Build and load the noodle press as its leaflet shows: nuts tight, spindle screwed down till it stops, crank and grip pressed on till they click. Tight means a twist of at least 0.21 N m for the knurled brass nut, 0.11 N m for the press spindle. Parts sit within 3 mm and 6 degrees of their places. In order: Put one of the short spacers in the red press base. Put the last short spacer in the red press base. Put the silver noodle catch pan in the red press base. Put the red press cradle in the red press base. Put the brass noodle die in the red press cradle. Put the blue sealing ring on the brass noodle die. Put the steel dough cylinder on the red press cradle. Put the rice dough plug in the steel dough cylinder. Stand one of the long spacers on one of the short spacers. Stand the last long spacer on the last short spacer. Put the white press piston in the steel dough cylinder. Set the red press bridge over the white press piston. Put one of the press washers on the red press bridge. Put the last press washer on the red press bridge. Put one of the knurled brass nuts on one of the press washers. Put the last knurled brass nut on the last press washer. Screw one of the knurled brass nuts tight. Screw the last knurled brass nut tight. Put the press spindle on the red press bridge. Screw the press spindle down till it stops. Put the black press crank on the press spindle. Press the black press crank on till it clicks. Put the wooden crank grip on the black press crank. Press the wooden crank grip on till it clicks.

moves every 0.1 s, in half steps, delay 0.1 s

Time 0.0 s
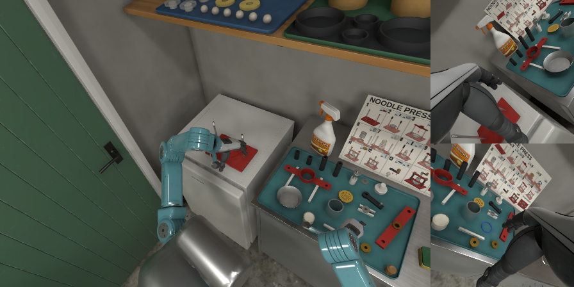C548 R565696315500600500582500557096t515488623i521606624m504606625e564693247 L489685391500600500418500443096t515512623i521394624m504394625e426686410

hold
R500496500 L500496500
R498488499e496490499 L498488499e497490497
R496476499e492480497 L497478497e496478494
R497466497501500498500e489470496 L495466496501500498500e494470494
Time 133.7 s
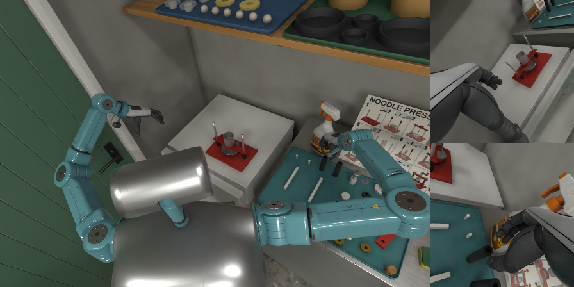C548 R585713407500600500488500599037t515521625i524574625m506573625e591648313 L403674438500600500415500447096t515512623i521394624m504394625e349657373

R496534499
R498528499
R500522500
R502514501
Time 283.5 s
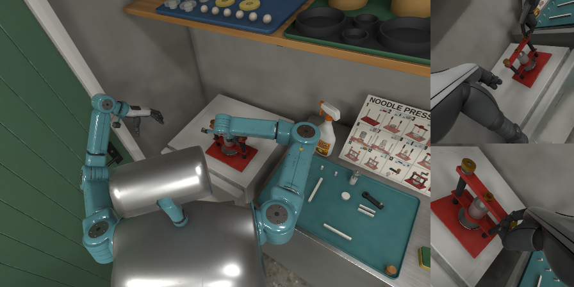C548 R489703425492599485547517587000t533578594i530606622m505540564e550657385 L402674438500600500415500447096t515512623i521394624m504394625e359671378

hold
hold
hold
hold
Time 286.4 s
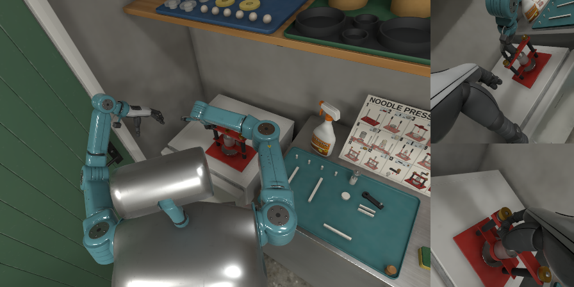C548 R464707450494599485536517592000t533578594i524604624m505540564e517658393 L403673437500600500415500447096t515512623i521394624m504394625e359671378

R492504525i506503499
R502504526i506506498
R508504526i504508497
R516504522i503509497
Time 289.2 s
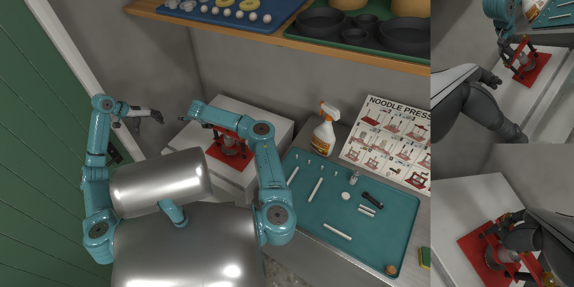C548 R462707452494599484535517592000t533578594i530599625m505540564e514658393 L402674437500600500415500447096t515512623i521394624m504394625e359671378

R511504523i502507498
R518502521i501509497
R524502517i500510497
R528502512i497510497
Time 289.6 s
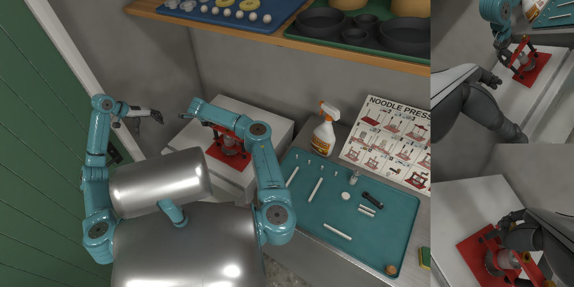C548 R462707456494598484533517593000t533578594i535601624m505540564e513658393 L402674437500600500415500447096t515512623i521394624m504394625e359671378

R532502505i495511496
R533500496i493508497
R528500486i492503499
R517500481i492499501
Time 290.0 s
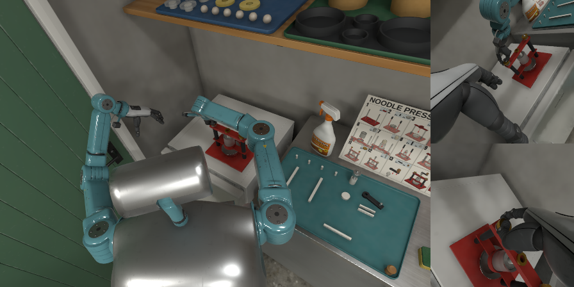C548 R467707457494598484534517593000t533578594i533618617m505540564e518658393 L403674438500600500415500447096t515512623i521394624m504394625e359671378

R507500479i494495503
R501500477i495494503
R494500479i498493503
R487502481i499495502
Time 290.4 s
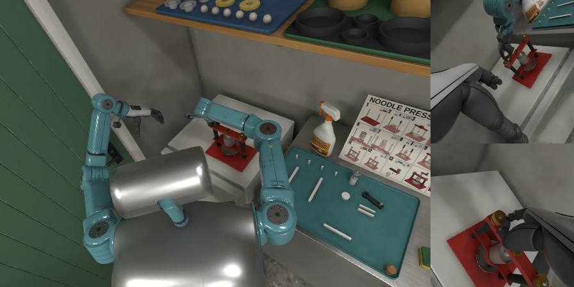C548 R469707452494599484535517592000t533578594i525616619m505540564e522659393 L403674438500600500415500447096t515512623i521394624m504394625e359671378

R482500485i502495502e494494500
R475500492i504495502e485492501
R474500502i505495502
R471500509i506496502
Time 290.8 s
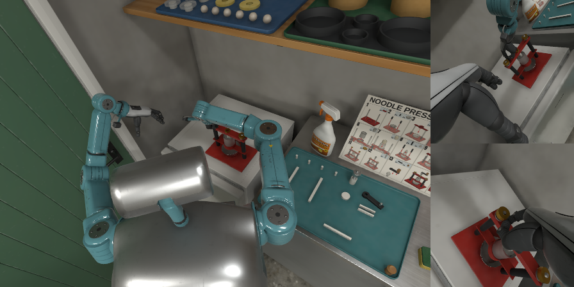C548 R466707450494599484536517592000t533578594i522610621m505540564e520658393 L403674437500600500415500447096t515512623i521394624m504394625e359672378

R475500517i508499501
R484502522i508502500
R495502526
R504502527i504506498
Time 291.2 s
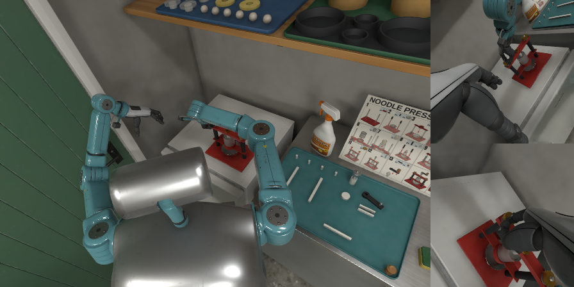C548 R461707452494599484535517592000t533578594i528601625m505540564e514658393 L402674437500600500415500447096t515512623i521394624m504394625e359672378

R512502525i502507497
R518502521i502509497
R524500517i501509497
R530500512i498512496
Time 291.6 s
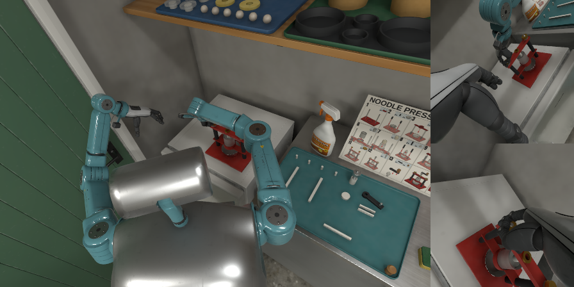C548 R462707456494598484533518593000t533578594i534603623m505540564e513658393 L402674438500600500415500447096t515512623i521394624m504394625e359672378

R532500505i495509497
R531500496i492507497
R525500488i492501500
R517500482i494497502
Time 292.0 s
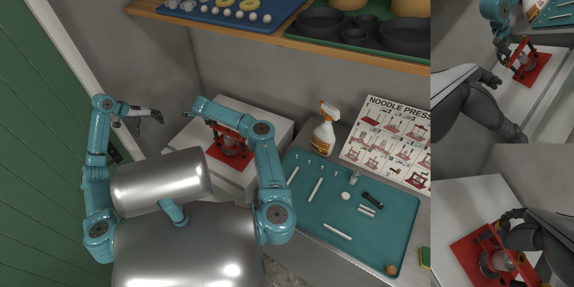C548 R467707457494598484534517593000t533578594i533618617m505540564e518658393 L403674438500600500415500447096t515512623i521394624m504394625e359672378

R509502480i495494503
R501502477
R494500479i499494503
R487500481i499492503
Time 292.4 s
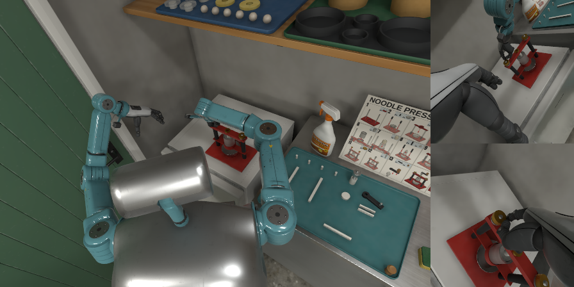C548 R469707452494599484535517592000t533578594i526617618m505540564e522659393 L403674438500600500415500447096t515512623i521394624m504394625e359672378

R480500485i500492503
R473500491i503494502
R474500502i505495502
R473500510i507496502
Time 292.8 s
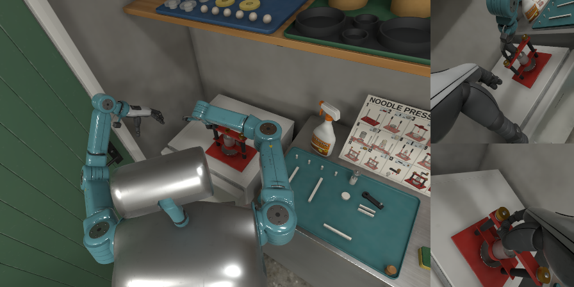C548 R466707450494599484536517592000t533578594i522609621m505540564e520659393 L403673437500600500415500447096t515512623i521394624m504394625e359672378

R477500518i508498501
R484502522
R495502526i505506498
R504500527i503508497
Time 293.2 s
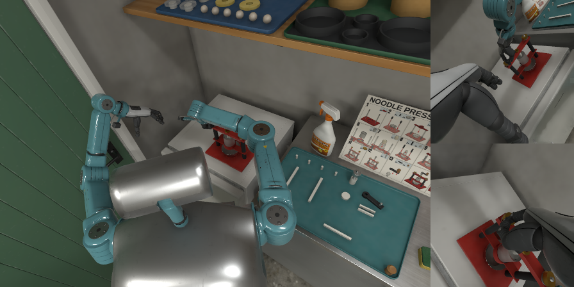C548 R461707452494598484535517592000t533578594i529600624m505540564e514659393 L402674437500600500415500447096t515512623i521394624m504394625e359672378

R512500525i502510497
R518500521i502510497
R524500517i498509497
R530500510i496510497e516492501
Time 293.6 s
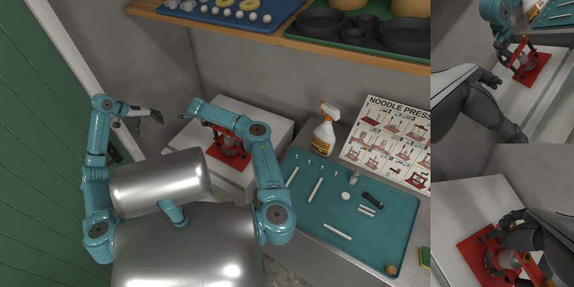C548 R462707456494598483533518593000t533578594i535606622m505540564e513659393 L402674438500600500415500447096t515512623i521394624m504394625e359672378

R530500504i494508497
R531498496i492503499
R523498487i493500501
R515500482i495496503
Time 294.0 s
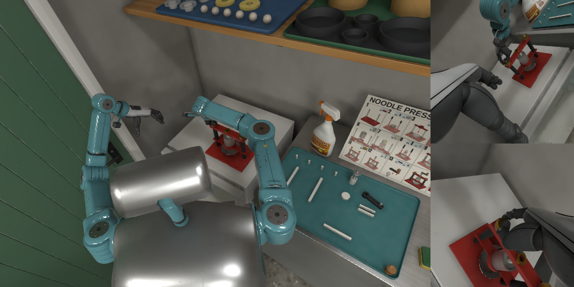C548 R467707456494599484534517592000t533578594i531618617m505540564e519658393 L403674438500600500415500447096t515512623i521394624m504394625e359672378

R506500481i497495503
R501500479
R493500478i500495502
R487500481i500494502
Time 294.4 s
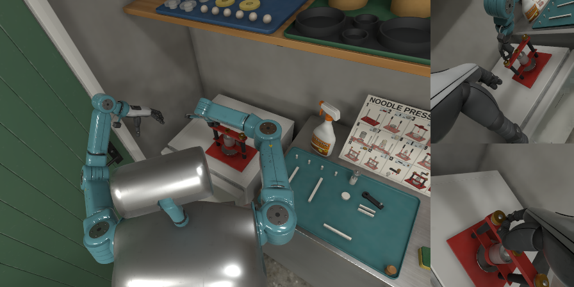C548 R469707452494599484535517592000t533578594i526617619m505540564e522658393 L403674438500600500415500447096t515512623i521394624m504394625e359672378

R481500487
R475500494i503493503
R472500501i505493502
R471500509i507493502
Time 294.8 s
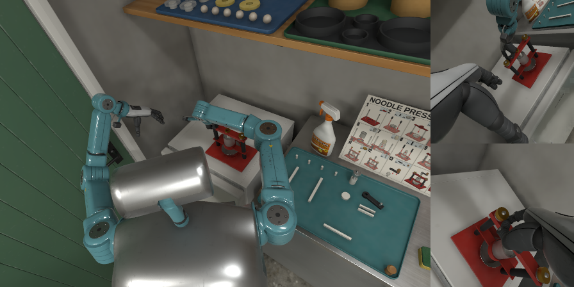C548 R466707450494599484537517591000t533578594i521611621m505540564e520658393 L403673437500600500415500447096t515512623i521394624m504394625e359672378

R471500516i509497501
R473500523i507500500
R477498524i505501499
R480490521i502503499
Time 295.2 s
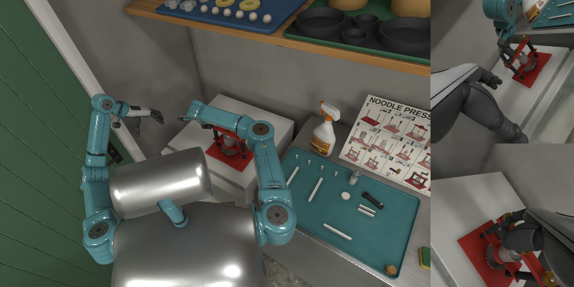C548 R460707453494598484535518592000t533578594i530602623m505540564e512658393 L402674438500600500415500447096t515512623i521394624m504394625e359672378

R485478514i500507498
R492468506i498507498
R497472501
R500486500
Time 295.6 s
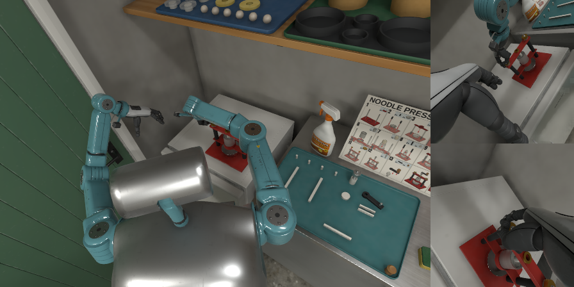C548 R458702455494598484535517592000t533578594i530609621m505540564e508655392 L402674438500600500415500447096t515512623i521394624m504394625e359672378

R500496500
hold
hold
R501500503500498500500
R501500503500494500500
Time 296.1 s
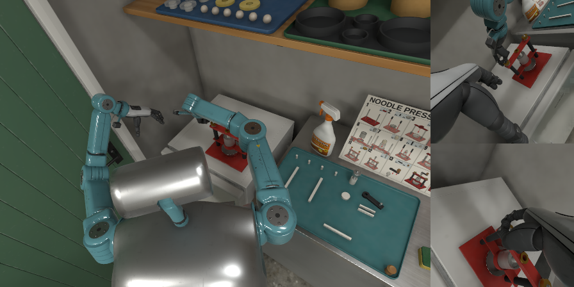C548 R458701455494598484535517592000t533578594i529610621m505540564e508655392 L402674438500600500415500447096t515512623i521394624m504394625e359672378

R502500505503488499500
R504500506503482499500
R508500509503476499500
R507500511504472499500
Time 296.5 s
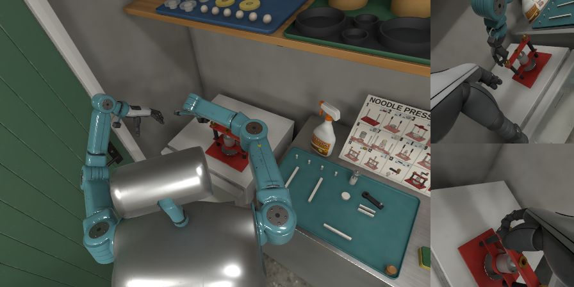C548 R459701456496599485525516595000t533578594i529610621m505540564e511656393 L402674438500600500415500447096t515512623i521394624m504394625e359672378

R508500513504468499500
R510500514504464499500e527498501
R509498516506462500500
R509498516506464502500
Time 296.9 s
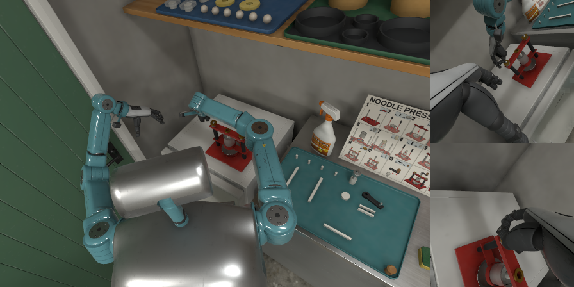C548 R460701459500599487501513599000t533578594i529610621m505540564e516656393 L402674438500600500415500447096t515512623i521394624m504394625e359672378

R508500513506464502500
R510500514506464502500
R510498514506462502500
R512498515504462501500
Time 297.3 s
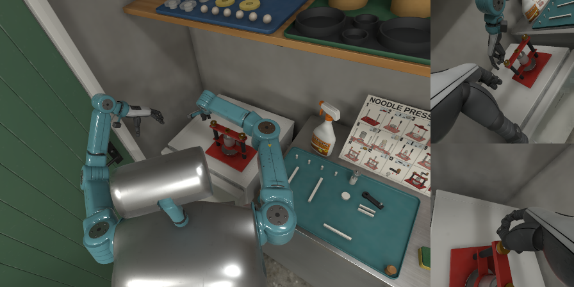C548 R462701462502600492475508597000t533578594i529610621m505540564e521658393 L402674438500600500415500447096t515512623i521394624m504394625e359672378

R510500514504464501500
R509500516506464502500
R509498516505462504500
R512498515505464504500
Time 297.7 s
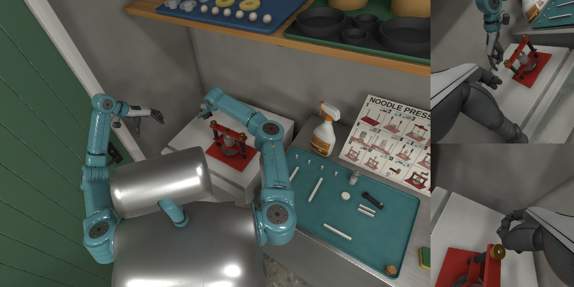C548 R465701466503600496450505587000t533578594i529610621m505540564e523660393 L402674438500600500415500447096t515512623i521394624m504394625e359672378

R511500512505466504500
R509500511504468501500
R507500511504472501500
R504500508501478503500
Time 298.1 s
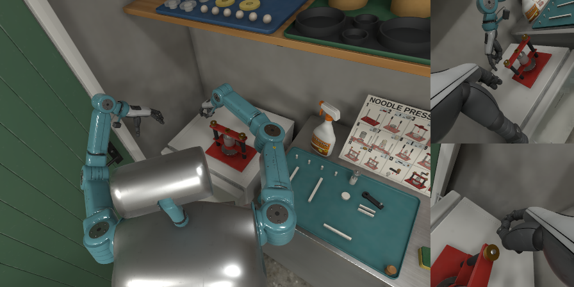C548 R467701468501600499431501572000t533578594i529610621m505540564e521661393 L403674438500600500415500447096t515512623i521394624m504394625e359672378

R504500506501486503500
R503500503500492500500
hold
hold
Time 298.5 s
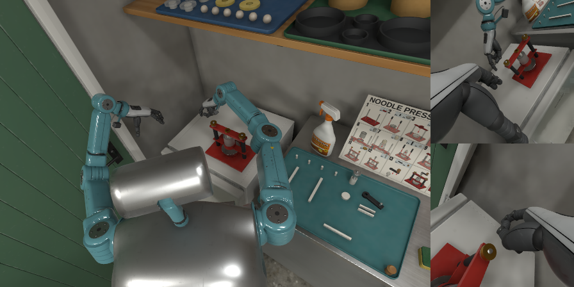C548 R467701470500600500424500565000t533578594i529610621m505540564e519661393 L403674438500600500415500447096t515512623i521394624m504394625e359672378

hold
Rt500498503m500500501
Rt499485515i499499501m500498512
Rt494455530i497498502m500510540
Rt489429528i495494504m500541556
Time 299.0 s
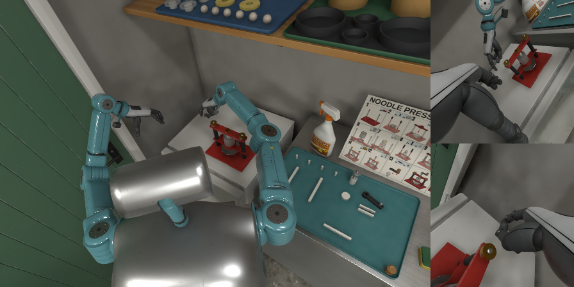C548 R467701470500600500424500565000t531563610i528609622m505538580e519661393 L402674438500600500415500447096t515512623i521394624m504394625e359672378

Rt487431515i496495503m502564546
Rt487450500i498498501m501556521
Rt492474496m500531503
Rm500511499
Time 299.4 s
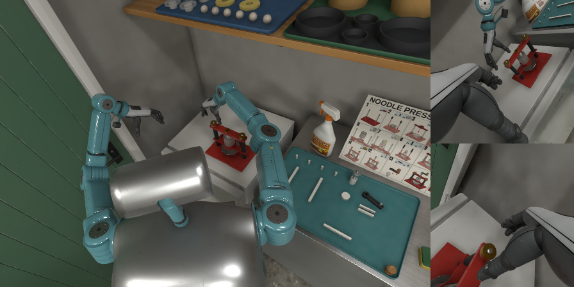C548 R467701470500600500424500565096t516492624i524604625m506603626e519661393 L402674438500600500415500447096t515512623i521394624m504394625e359672378

hold
hold
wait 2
R500502500t500511501i500495500m500495500
R499506502t500516501i500490500m500489500
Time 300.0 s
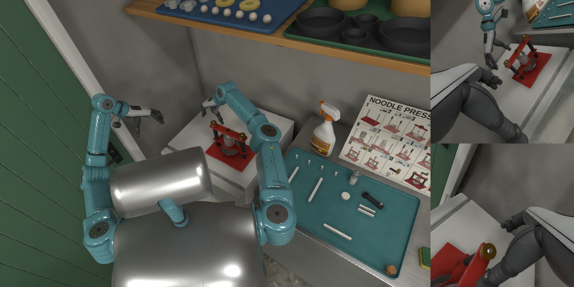C548 R467701470500600500424500565096t515489623i524603625m506606625e519661393 L402674438500600500415500447096t515512623i521394624m504394625e359672378

R500510500t500516501i500491500m500488500
R498512499t500513500i500495498m500488500
R500512500t500514500i500493499m500488500
R500512500t500513500i500489500m500488500
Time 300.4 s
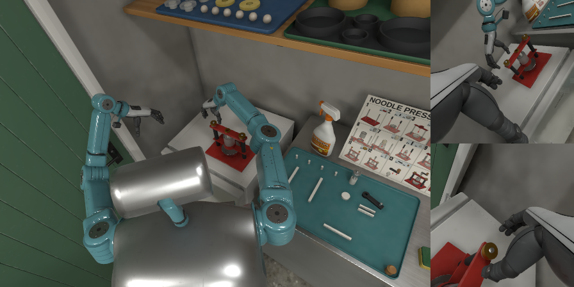C548 R467703470500600500424500565068t515508624i523592625m506591625e519662393 L402674438500600500415500447096t515512623i521394624m504394625e359672378

R500510500t500506500i500488500m500488500
R500510500502500501500t500503500i500488500m500490500
R500512500t500502500i500495500m500495500
R500512500t500498500i500499500m500499500
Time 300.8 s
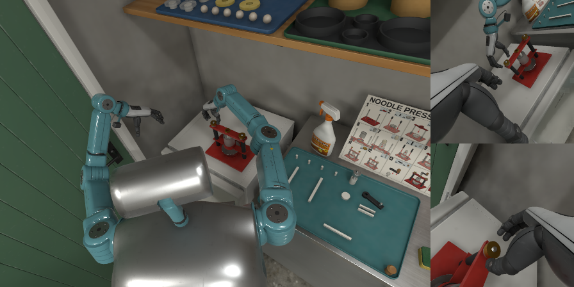C548 R467705470500600501424500565045t515517624i523577625m506577625e520664393 L402674438500600500415500447096t515512623i521394624m504394625e359672378

R500512500t500507499i500497499m500496499
R500510500t500501500i500498500m500498500
R500510500t500506500i500497500m500497500
R500508500t500499500i500500501m500501500
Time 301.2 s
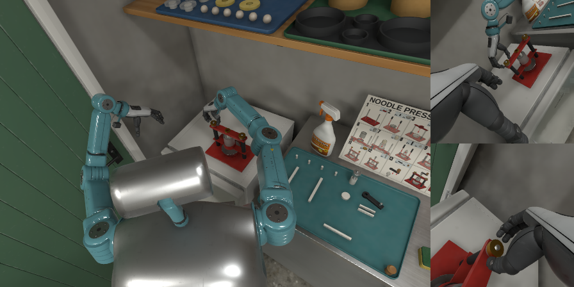C548 R467707470500600500424500565039t515520624i523575625m506574625e520665392 L402674438500600500415500447096t515512623i521394624m504394625e359672378

hold
Ri500501500m500501500
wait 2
Rt500504500i500495500m500495500
hold
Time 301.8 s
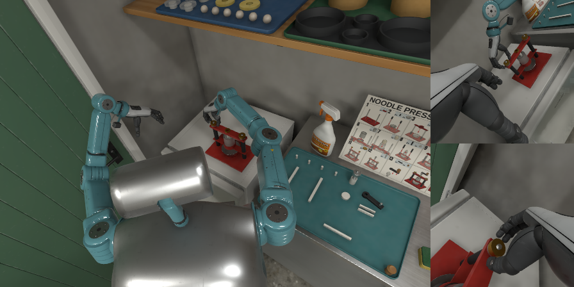C548 R467708470500600501424500565040t515519624i523575625m506575625e520665392 L402674438500600500415500447096t515512623i521394624m504394625e359672378

Ri500495500m500495500
Rt500503500i500494500m500495500
Rt500503500i500494500m500495500
Ri500494500m500495500
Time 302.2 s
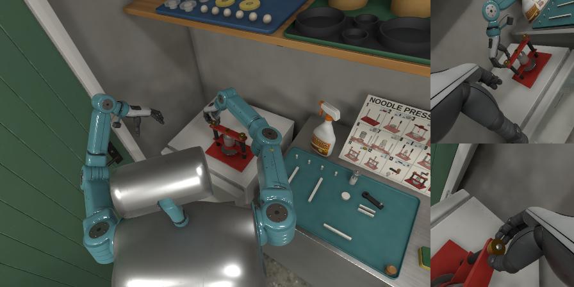C548 R467708470500600501424500565029t516524624i524568626m506568625e520665392 L402674438500600500415500447096t515512623i521394624m504394625e359672378

Rt500503500i500500499m500498500
Rt500511498i499493498m500495498
Rt502524493i498487496m500489495
Rt503529490i498483495m499486494
R500500500500510500500i498484495e511494499
R500500500500528500500t502529490i498483495m499486495
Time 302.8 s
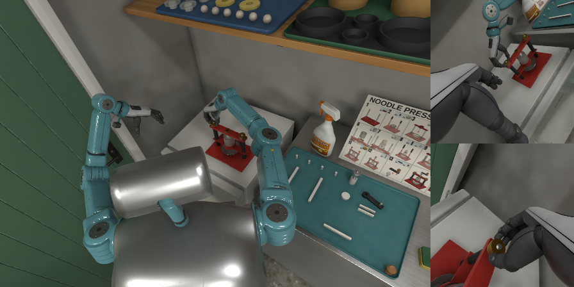C548 R467708470500600500425500566023t516527624i524565625m506565625e521665392 L402674438500600500415500447096t515512623i521394624m504394625e359672378

R500500500500542500500
R500500500500548500500t504530489m500486494
R501500503500550500500
R502500501500550500500
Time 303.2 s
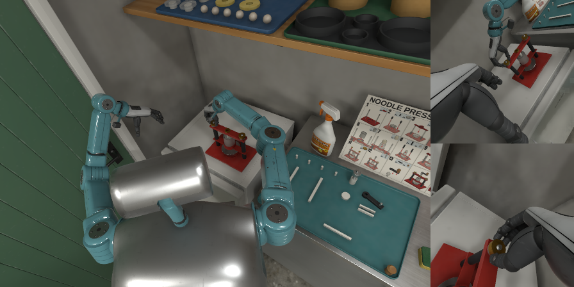C548 R467708469500600500447500585022t513527624i525564625m506565625e524664392 L402674438500600500415500447096t515512623i521394624m504394625e359672378

R502500501500548500500
R502500501500548500500
R500500500500550500500t507530488
R500500500500550500500t508533486i496483493m500484493e472486503
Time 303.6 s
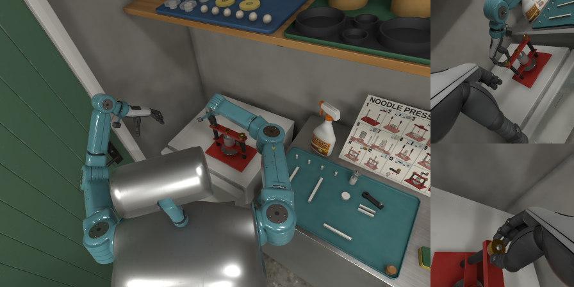C548 R467708470500600500479500598022t513527624i525564626m506565625e522662393 L402674438500600500415500447096t515512623i521394624m504394625e359672378

R500500500500548500500t508534486i496482493
R500500500500548500500
R500500500500542500500t509534486
R500500500500530500500
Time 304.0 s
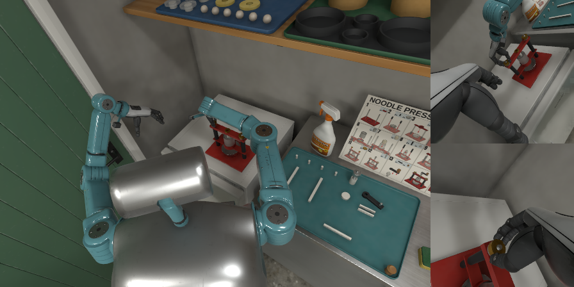C548 R467708470500600500514500599022t512527624i525563625m507565625e515661393 L402674438500600500415500447096t515512623i521394624m504394625e359671378

R500500500500520500500
R500500500500518500500
R500500500498518499500t511534485m498483492
R500500500498516499500
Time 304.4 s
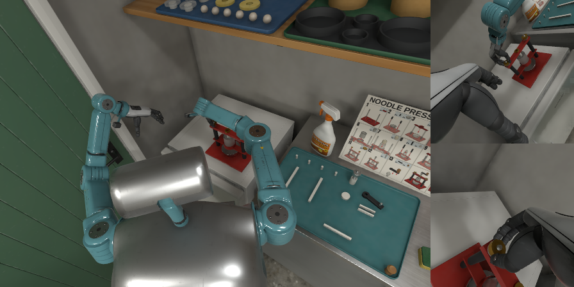C548 R467708470500600500528500596022t511527624i525563625m507565625e511660393 L402674438500600500415500447096t515512623i521394624m504394625e359671378

R502500501500516500500t513534485
R502500501500518500500
R500500500500518500500
R500500500500518500500
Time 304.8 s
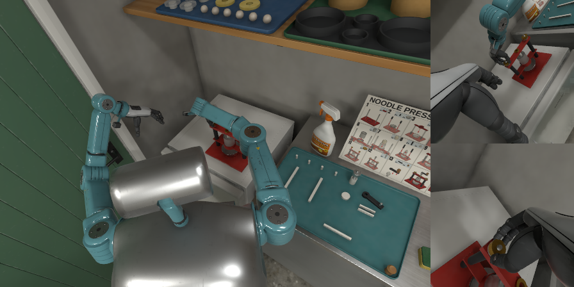C548 R467708470500600500539500592022t512527624i525563625m506565625e507660392 L402674438500600500415500447096t515512623i521394624m504394625e359671378

R500500500500518500500
R500500500500518500500t514535485i496482493
R500500500500496500500
hold
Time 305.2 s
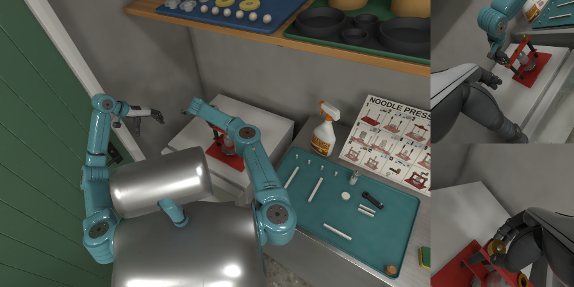C548 R467708470500600500548500588022t512527624i525563625m506565625e505660392 L402674438500600500415500447096t515512623i521394624m504394625e359671378

hold
hold
hold
Rt509524492i497488496m499489496
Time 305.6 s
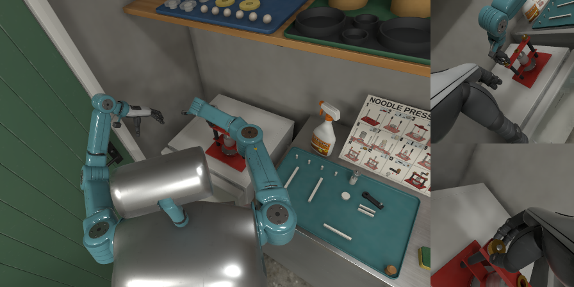C548 R467708470500600500543500590022t514527624i525563625m506565625e506660392 L403674438500600500415500447096t515512623i521394624m504394625e359671378

Rt502506499i499497499m500497499
Rt500499500i500501500m500501500
Rt500499500i500501500m500501500
Rt501499500i500502500m500502500
Rt501498500i500502500m500502500
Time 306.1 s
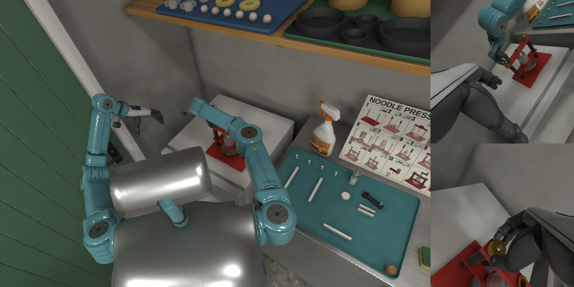C548 R467708470500600500544500590027t513524624i525566625m506567625e505660392 L402674438500600500415500447096t515512623i521394624m504394625e359671378

Rt502494500i500508500m500507500
Rt502493500i499510500m500508500
Rt501496500i499507500m500505500
Rt501499500m500502500
R500498500
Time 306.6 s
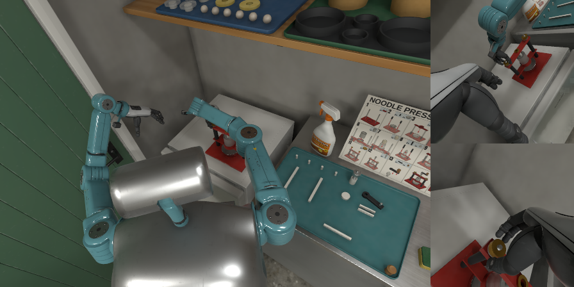C548 R467708470500600500544500590041t514518624i524575626m506575625e505660392 L402674438500600500415500447096t515512623i521394624m504394625e359671378

R500492500
R500482500
R503466499
R508456494
